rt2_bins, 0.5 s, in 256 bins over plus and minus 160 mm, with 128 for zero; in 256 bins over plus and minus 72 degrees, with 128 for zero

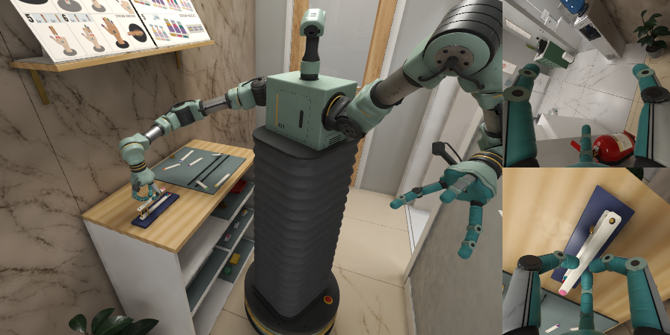R 556 -349 69, -7 5 -100, 48 -87 -8, 15, tips 0 -20 133, 10 8 131, -11 8 131. L 250 524 392, 90 -13 -41, -26 -92 -30, 142, tips 0 82 147, 71 -41 147, -71 -41 147. Base. Camera 761 601 732, -53 -68 -51, -78 63 -1

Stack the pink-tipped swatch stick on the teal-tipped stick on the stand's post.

0 128 128 123 127 128 128 236 128 128 128 128 128 128 128 128 128 128 128 128 128 128 128 0 128 128 128 128 128 128 128 128 128 128 128 128
